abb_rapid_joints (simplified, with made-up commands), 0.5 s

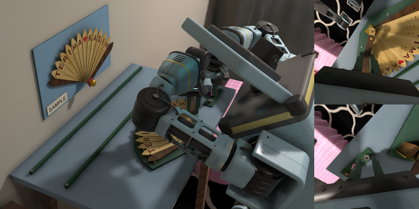R joints 139 65 -88 136 -78 95 -78, 380 -260 845, 0 0 -100, 50 86 0, 29. L joints 143 5 -86 103 108 -91 34, 388 -61 892, -1 -1 -100, 90 43 -1, 18. Torso joints 247. Base. Camera 45 1042 1700, 33 -75 -57, -91 -42 3
T_ROB_R: MoveAbsJ [138.7,64.7,-88.4,135.9,-77.7,95.1,-78.0], v10, fine, tool0;
T_ROB_R: g_MoveTo 29.4;
T_ROB_L: MoveAbsJ [143.3,4.6,-85.6,103.0,107.9,-91.0,34.5], v10, fine, tool0;
T_ROB_L: g_MoveTo 18.5;
Set_torso [247.4];
Set_base [0.0,0.0,0.0];

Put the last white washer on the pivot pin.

T_ROB_R: MoveAbsJ [137.7,64.7,-88.8,136.2,-78.9,94.4,-77.8], v10, fine, tool0;
T_ROB_L: MoveAbsJ [143.1,6.2,-85.6,105.4,107.6,-90.9,35.0], v20, fine, tool0;
T_ROB_L: g_MoveTo 11.8;
Set_base [0.1,-0.1,0.0];
